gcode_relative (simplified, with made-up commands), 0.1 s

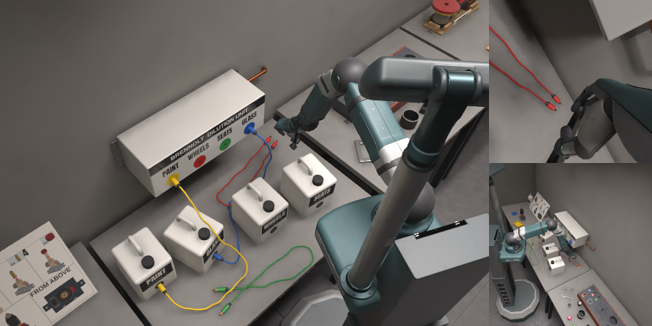R 639 60 151, 9 -29 -95, 87 49 -7, 18, tips 17 24 106, 17 70 107, 6 44 75. Base. Camera -396 564 1469, 58 -18 -79, -30 -95 0

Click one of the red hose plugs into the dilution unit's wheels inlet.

G91 G1 X14.2 Y5.0 Z-9.5 A-2.1 B-0.5 C3.3 S17.6
